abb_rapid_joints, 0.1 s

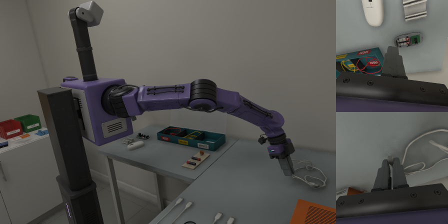R joints 102 61 37 59 80 64 -103, 512 -653 50, 3 -34 -94, 100 -8 5, 10. L joints 145 83 28 140 61 81 -164, 376 257 163, 17 -13 -98, 28 96 -8, 0. Torso joints 762. Base. Camera -336 -1011 573, 60 76 -26, 76 -64 -12
T_ROB_R: MoveAbsJ [102.4,61.1,37.0,59.4,79.5,64.2,-102.9], vmax, fine, tool0;
T_ROB_R: g_MoveTo 10.0;
T_ROB_L: MoveAbsJ [144.5,82.6,27.8,139.7,60.8,80.9,-164.3], vmax, fine, tool0;
T_ROB_L: g_MoveTo 0.0;
Set_torso [762.4];
Set_base [0.0,0.0,0.0];

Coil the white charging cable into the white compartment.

T_ROB_R: MoveAbsJ [118.2,67.1,31.7,79.7,65.3,69.9,-90.1], vmax, fine, tool0;
T_ROB_R: g_MoveTo 0.0;
T_ROB_L: MoveAbsJ [144.5,82.6,27.7,139.7,60.8,80.9,-164.3], vmax, fine, tool0;
